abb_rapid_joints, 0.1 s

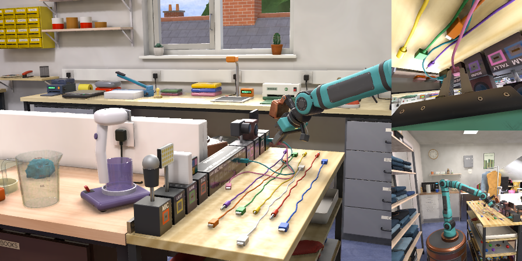R joints 11 -9 119 0 25 0, 693 -124 72, 69 -14 -71, 19 98 0, 16. Base. Camera -344 1385 471, 68 -70 -19, -72 -69 -3
MoveAbsJ [11.1,-8.8,118.5,-0.4,25.4,0.4], vmax, fine, tool0;
g_MoveTo 15.7;
Set_base [0.0,0.0,0.0];

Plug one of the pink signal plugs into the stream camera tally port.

MoveAbsJ [13.0,-9.9,119.4,24.2,28.7,-33.3], vmax, fine, tool0;
g_MoveTo 0.0;
